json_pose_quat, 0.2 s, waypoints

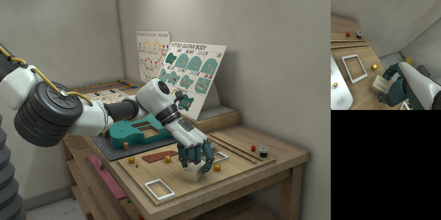R 297 -607 880, 0 1 -100, -18 -98 -1, 44, tips 15 18 125, 24 76 125, 6 77 125, -10 40 66, -21 39 60. Base. Camera -400 -835 1272, 88 38 -30, 38 -92 -7
{"arm": {"position": [0.297, -0.607, 0.880], "rotation": [0.003, -0.996, 0.091, 0.000], "gripper": 0.044, "thumb": [0.015, 0.018, 0.125], "index": [0.024, 0.076, 0.125], "middle": [0.006, 0.077, 0.125], "ring": [-0.010, 0.040, 0.066], "little": [-0.021, 0.039, 0.060]}, "base": [0.000, 0.000, 0.000]}

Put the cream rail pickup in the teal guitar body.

{"arm": {"rotation": [0.000, -0.996, 0.087, 0.002], "gripper": 0.033, "thumb": [0.015, 0.024, 0.125], "index": [0.024, 0.071, 0.125], "middle": [0.006, 0.073, 0.125], "ring": [-0.009, 0.040, 0.066], "little": [-0.021, 0.040, 0.060]}}
